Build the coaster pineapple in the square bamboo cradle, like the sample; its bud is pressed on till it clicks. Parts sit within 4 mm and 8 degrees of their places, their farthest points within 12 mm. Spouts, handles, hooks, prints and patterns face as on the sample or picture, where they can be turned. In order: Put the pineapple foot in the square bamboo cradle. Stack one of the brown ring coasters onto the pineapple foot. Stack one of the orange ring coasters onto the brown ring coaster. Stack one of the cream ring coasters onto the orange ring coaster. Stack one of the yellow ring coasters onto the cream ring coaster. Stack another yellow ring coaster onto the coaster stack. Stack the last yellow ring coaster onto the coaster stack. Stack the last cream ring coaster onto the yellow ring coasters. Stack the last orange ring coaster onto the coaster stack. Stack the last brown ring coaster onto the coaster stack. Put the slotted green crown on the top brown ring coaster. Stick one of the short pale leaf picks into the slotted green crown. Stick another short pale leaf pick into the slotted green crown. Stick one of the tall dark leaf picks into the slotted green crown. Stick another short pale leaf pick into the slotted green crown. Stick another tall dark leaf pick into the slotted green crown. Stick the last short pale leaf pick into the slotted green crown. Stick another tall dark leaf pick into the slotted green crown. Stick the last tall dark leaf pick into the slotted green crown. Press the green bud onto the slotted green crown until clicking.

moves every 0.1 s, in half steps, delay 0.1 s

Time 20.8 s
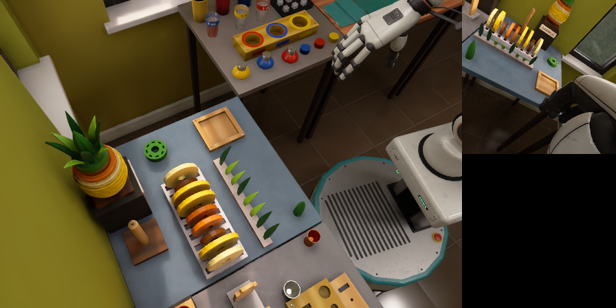C561 R607688424501600500405501470136t521485675i530648677m506649678r482650673l460647646e690600354

hold
B503497502
B511488505
B521477510
B531467515
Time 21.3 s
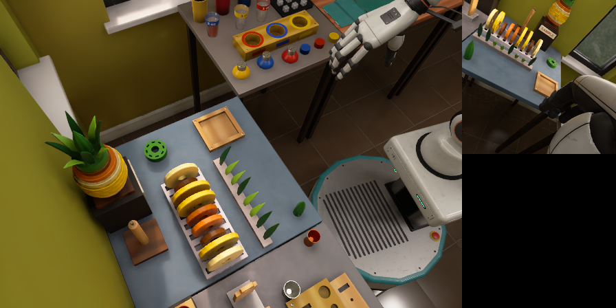C561 R604688425500600501405500469136t521484675i530648677m506649678r482650673l460647646e687600355

B537461519
B539459520
B538460519
B535463518
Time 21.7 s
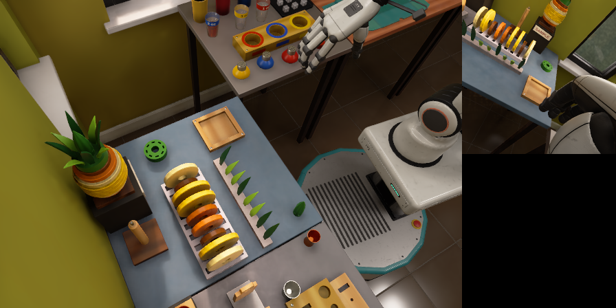C561 R577689432501600500407501463136t521484675i530648677m506649678r482650673l460647646e664600368

B529470515
B520479510
B509490505
hold
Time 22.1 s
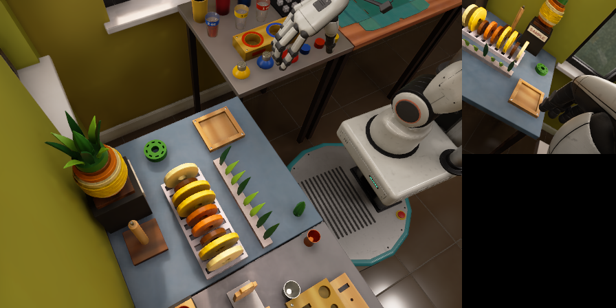C561 R563689435502600500408502460136t521484675i530648677m506649678r482650673l460647646e653600374

hold
hold
hold
hold
